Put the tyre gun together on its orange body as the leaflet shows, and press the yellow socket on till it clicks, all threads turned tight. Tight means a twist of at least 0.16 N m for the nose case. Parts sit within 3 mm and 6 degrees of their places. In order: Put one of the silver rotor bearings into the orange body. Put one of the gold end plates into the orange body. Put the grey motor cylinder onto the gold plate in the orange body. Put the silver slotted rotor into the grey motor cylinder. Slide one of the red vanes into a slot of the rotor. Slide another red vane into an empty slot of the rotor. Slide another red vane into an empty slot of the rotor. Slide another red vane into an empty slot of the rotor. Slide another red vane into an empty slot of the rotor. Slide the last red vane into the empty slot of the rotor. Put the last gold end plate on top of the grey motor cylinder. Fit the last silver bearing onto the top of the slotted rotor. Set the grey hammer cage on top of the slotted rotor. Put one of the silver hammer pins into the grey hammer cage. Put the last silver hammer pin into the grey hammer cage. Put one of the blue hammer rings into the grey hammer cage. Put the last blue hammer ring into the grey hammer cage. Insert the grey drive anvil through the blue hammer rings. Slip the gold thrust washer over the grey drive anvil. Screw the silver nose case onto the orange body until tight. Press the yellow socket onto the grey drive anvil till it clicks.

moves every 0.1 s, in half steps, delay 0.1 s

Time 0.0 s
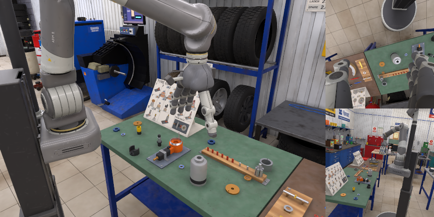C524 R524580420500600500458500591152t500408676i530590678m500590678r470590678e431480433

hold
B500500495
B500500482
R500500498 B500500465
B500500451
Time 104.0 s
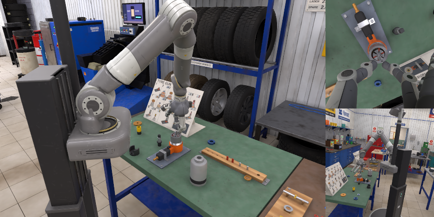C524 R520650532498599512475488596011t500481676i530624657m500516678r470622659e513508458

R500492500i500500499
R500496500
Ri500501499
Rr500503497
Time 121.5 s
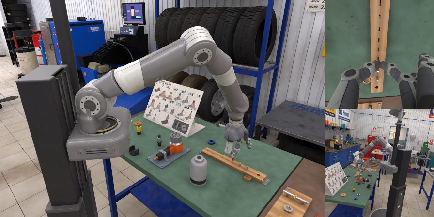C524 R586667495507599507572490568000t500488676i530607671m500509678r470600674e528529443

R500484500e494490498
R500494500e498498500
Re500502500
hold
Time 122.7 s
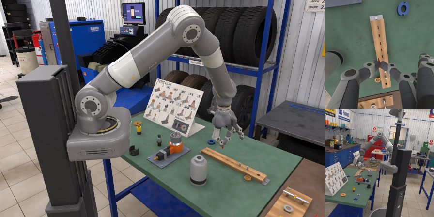C524 R571653502508599507586490549000t500488676i530607671m500509678r470600674e518514448

R406476540502540502500
R408482540502542502500
R408484542504544502500
R408486542504542502500
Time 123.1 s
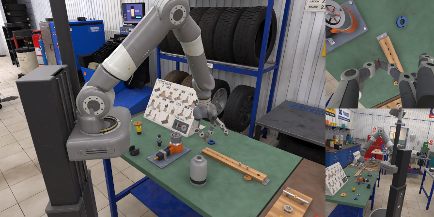C524 R550648511510599506598489519000t500488676i530607671m500509678r470600674e507502458

R406490542502540502500
R406492544502538502500
R408496542502536500500
R416500536502530500500
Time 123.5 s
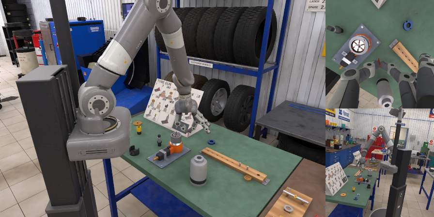C524 R529646521511599505599490488000t500488676i530607671m500509678r470600674e494495470

R431504531502524500500
R455508520500516500500e481500527
R475512511500508500500
R492508504
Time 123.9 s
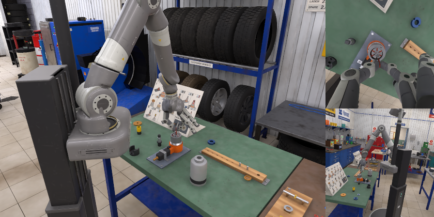C524 R516647526512599504595489472000t500488676i530607671m500509678r470600674e485493479

R498502500
hold
hold
R500504502
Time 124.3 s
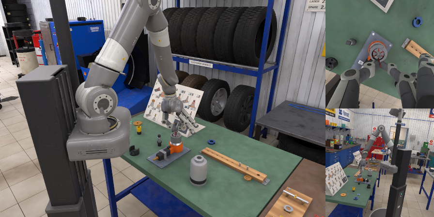C524 R515648527512599504595489472000t500488676i530607671m500509678r470600674e485493481

R500506502
R500508502
R500508500
R500508500
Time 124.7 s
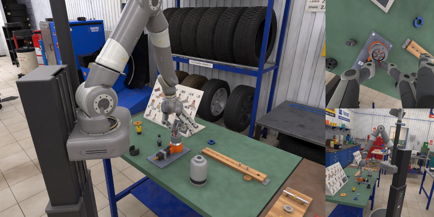C524 R515649527512599504595490472000t500488676i530607671m500509678r470600674e485494482

R500510500
R500510500
R500508500
R500504500500502500500
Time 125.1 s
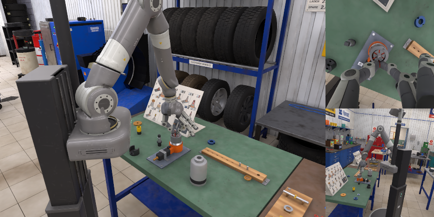C524 R515651527512599504595490472000t500488676i530607671m500509678r470600674e486495483

hold
hold
R500506500
R500514502
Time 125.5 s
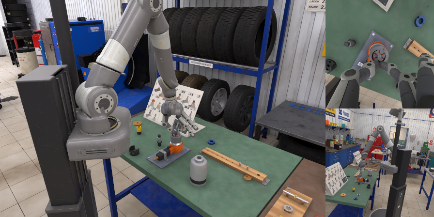C524 R515652527512599504595490471000t500488676i530607671m500509678r470600674e486495484

R502514502
R500510500t500507497m500488495r500499500
Rt500503499m500496499
Rt500499500m500501500r500501500
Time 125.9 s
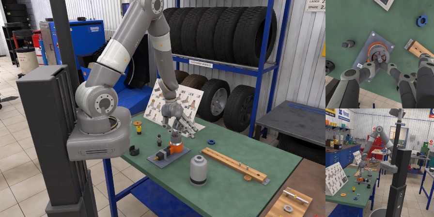C524 R515655527512599504595490471000t500488676i530607671m500509678r470599675e487497486

R500500500t500498500m500502500r500501500
Rt500496500m500503499
Rt500495500m500503499
Rt500494500i500508494m500505500r500512493
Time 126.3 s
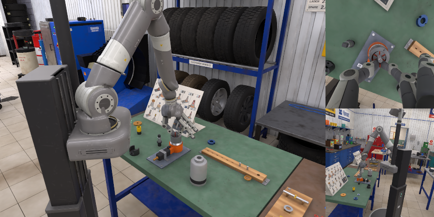C524 R515655527512599504595490471003t500486676i530607671m500512678r470600675e487497486

Rt500494500i500507495r500513491
Rt500494500i500513490r500512492
Rr500510492
Rt500497501i500506495r500512491
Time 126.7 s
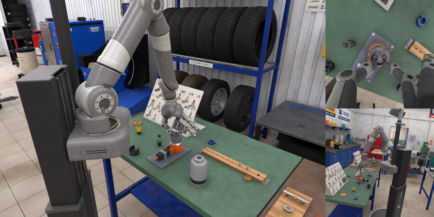C524 R515655527512599504595490471013t500480675i530616664m500517678r470613666e487497486

R500494500i500505495r500509492
R500486500i500505496r500506495
R500478500t500502500
R500474500t500503500
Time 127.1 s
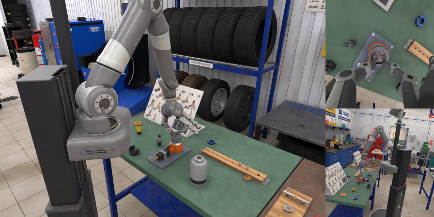C524 R515652527512599504595490471015t500478676i530623658m500517678r470624657e486496485

R500474500
R500478500
R500488500
hold
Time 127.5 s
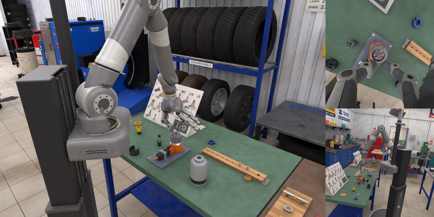C524 R515647527512599504595490471012t500481676i530625657m500517678r470625657e484493481

hold
hold
R500498500500506500500t500496500m500504500
R502498502500514502500t500488500m500512500
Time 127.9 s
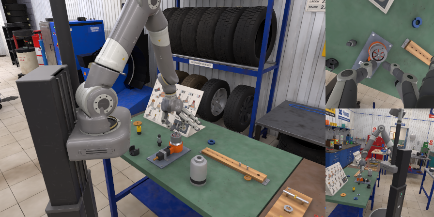C524 R515647527512599504595490470012t500481676i530625657m500517678r470625657e484493481

R502498504500524504500t500480500m500520500
R502500504500536504500t500475500m500525500
R504500506500546506500m500518500
R504500508500554506500
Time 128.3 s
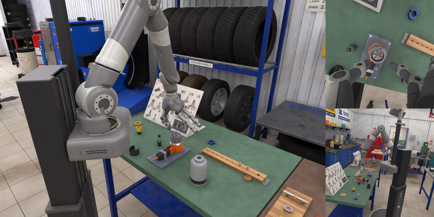C524 R516647528510600501586492449056t500460676i530625657m500539678r470625657e484493482

R504502508500558506500
R504502508502558508500
R504502506502556508500
R504504504502552506500e510506502
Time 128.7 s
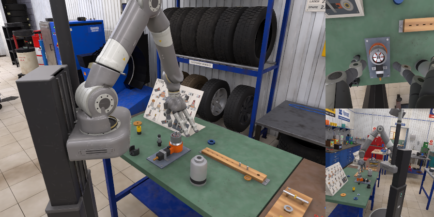C524 R516647530504600499555497417069t500453676i530625657m500545678r470625657e485495485

R502504504504544504500
R502504504504534502500
R500504502502522502500
R500502500500512502500
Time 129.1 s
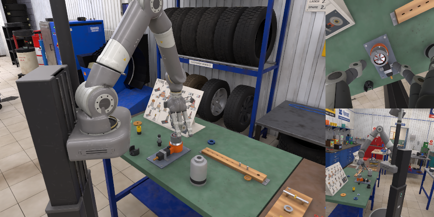C524 R517648531500600500527500404069t500453676i530625657m500545678r470625657e486496486

hold
hold
hold
R500510498
R500520498
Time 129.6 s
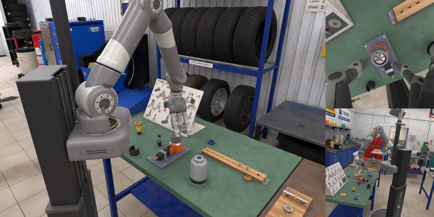C524 R517648531500600500523500403069t500453676i530625657m500545678r470625657e487497486

R500532500
R500540500
R498534500
R500526500502502498500
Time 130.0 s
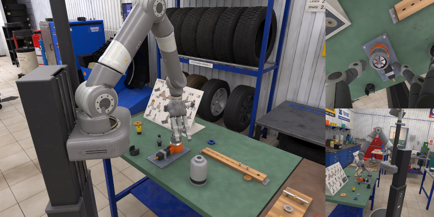C524 R517655531500600500524500403069t500453676i530625657m500545678r470625657e490501490

R500518500
R498514498500500500500
R500510500
R502508500
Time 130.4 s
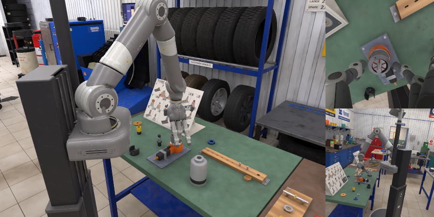C524 R517660531500600500523500403069t500453676i530625657m500545678r470625657e491503492

hold
hold
Rt500504500m500496500
Rt500505500m500495500
Rt500505500m500495500
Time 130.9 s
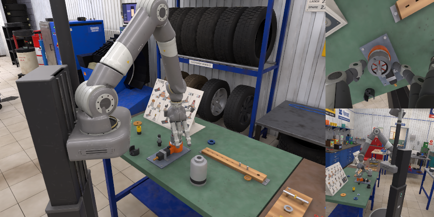C524 R517661531500600500523500403068t500453676i530625657m500545678r470625657e492504493

Rt500505500m500495500
Rt500505500m500495500
Rt500500499m500495500
Rt500501500m500499500
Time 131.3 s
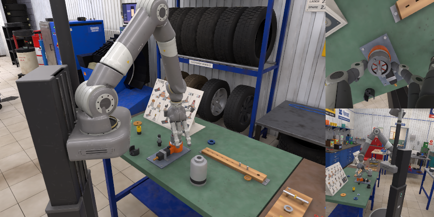C524 R517661531500600500523500403057t500458676i530625657m500538678r470625657e492504493

Rt500506499i500498502m500491498r500498501
Rt500513498i500494505m500483496r500495505
Rt500517497i500493506m500477494r500493506
Ri500492506r500492506
Rt500517496i500492506m500477493r500492506
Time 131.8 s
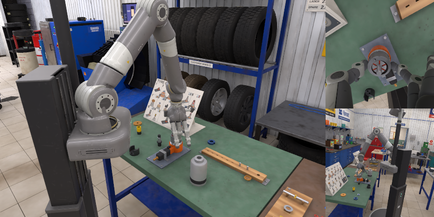C524 R517661531500600500523500403053t500459676i530619662m500536678r470619662e492504493

Rt500516496i500492506r500492506
R500498500i500492505m500477494r500492505
R500496500i500492505r500492505
R500494500i500492505r500492505
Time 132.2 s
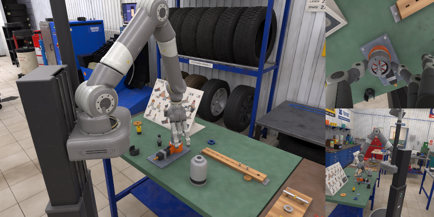C524 R517661531500600500523500403053t500460676i530608669m500536678r470608669e492504493

R498490500i500492505r500492505
R500488498
R500490500
R500492500
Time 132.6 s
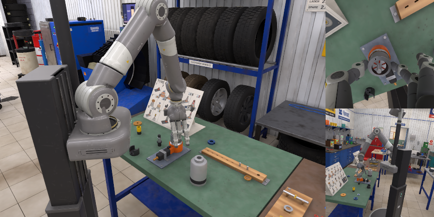C524 R517659531500600500523500403053t500460676i530600674m500537678r470600675e491503492

R500492500
hold
hold
hold
R500494500
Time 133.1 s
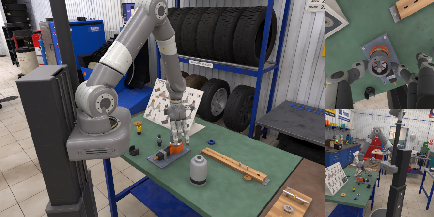C524 R517659531500600500523500403053t500460676i530600675m500537678r470599675e491502492

R500490500
R500488500
R500484498
R500480498
